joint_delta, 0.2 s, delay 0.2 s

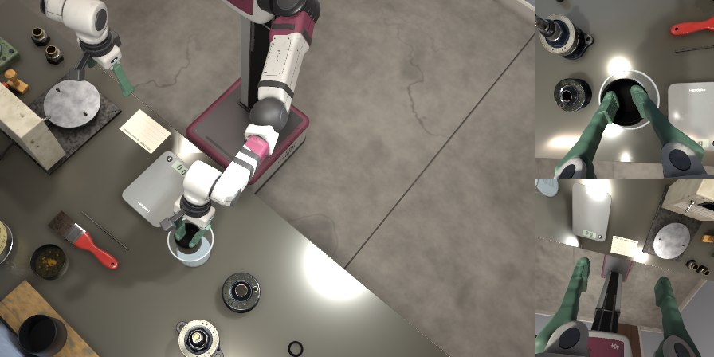R joints 114 6 7 -156 114 -158, 527 17 1249, 0 0 -100, 0 -100 0, 100. L joints 64 39 38 -152 84 -2, 657 361 1052, 39 8 -92, 19 -98 0, 21. Torso joints 806. Camera 849 693 2321, -32 -21 -92, -65 76 5

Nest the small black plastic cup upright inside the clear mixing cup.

R501500499500500500500 L473469410494398475503
